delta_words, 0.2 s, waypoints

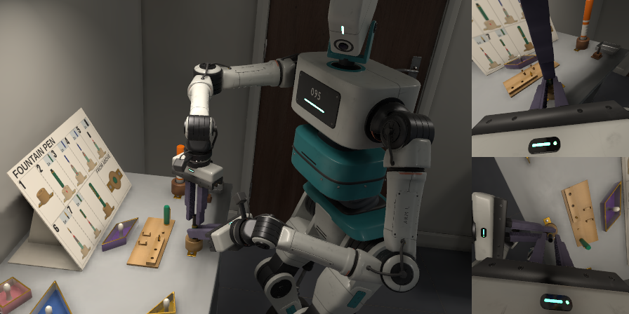R -58 682 974, 0 100 0, -83 0 56, 22. L -56 729 972, -67 47 58, 66 0 76, 15. Camera 782, 3 45 89, 100 -7 0

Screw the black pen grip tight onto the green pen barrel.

R down 1 ccw 25 L right 0 close 14
